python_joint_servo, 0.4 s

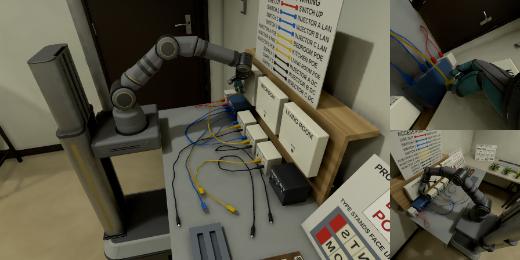R joints -6 44 -13 69 -127 -68 58, 592 88 912, 25 1 -97, -5 100 0, 6, tips 14 31 104, 26 48 105, 6 51 106. Torso joints 498. Base. Camera 231 -940 1455, 9 81 -58, 98 -16 -7
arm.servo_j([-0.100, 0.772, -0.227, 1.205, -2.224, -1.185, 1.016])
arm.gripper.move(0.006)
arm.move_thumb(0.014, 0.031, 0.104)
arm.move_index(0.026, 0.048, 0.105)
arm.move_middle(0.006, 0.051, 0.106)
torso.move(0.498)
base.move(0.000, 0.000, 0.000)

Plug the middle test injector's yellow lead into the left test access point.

arm.servo_j([-0.090, 0.815, -0.230, 1.133, -2.224, -1.203, 1.033])
arm.gripper.move(0.000)
arm.move_thumb(0.019, 0.070, 0.078)
arm.move_index(0.016, 0.031, 0.097)
arm.move_middle(0.004, 0.028, 0.093)
